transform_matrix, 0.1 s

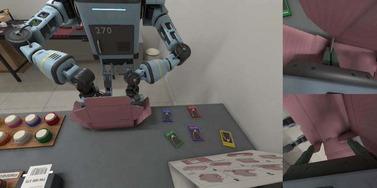R 480 -101 838, -9 -1 -100, 98 -19 -9, 109. L 524 101 801, 45 0 -89, 0 -100 0, 2. Base. Camera 941 86 1374, -71 9 -69, 10 99 3
right matrix: 0.192 0.977 -0.095 0.480 0.981 -0.193 -0.011 -0.101 -0.029 -0.091 -0.995 0.838; gripper: 0.109
left matrix: 0.892 -0.004 0.453 0.524 -0.002 -1.000 -0.003 0.101 0.453 0.002 -0.892 0.801; gripper: 0.002
base: 0.000 0.000 0.000

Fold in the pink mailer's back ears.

right matrix: 0.188 0.975 -0.117 0.480 0.982 -0.190 -0.007 -0.101 -0.029 -0.114 -0.993 0.831; gripper: 0.110
left matrix: 0.897 -0.005 0.442 0.525 -0.004 -1.000 -0.003 0.101 0.442 0.001 -0.897 0.798; gripper: 0.000
